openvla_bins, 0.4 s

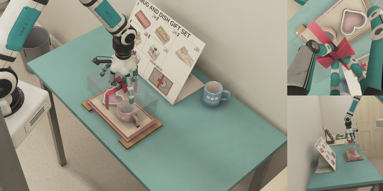R -81 -46 1681, -6 68 73, 76 -45 47, 19, tips 0 -17 146, 89 -29 145, 11 15 146, -10 14 146, -90 -29 145. Base. Camera 1402, 1 -67 -74

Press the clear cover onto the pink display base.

127 145 148 128 128 128 8 128 128 128 128 128 128 128 128 128 128 128 128 128 128 128 128 128 128
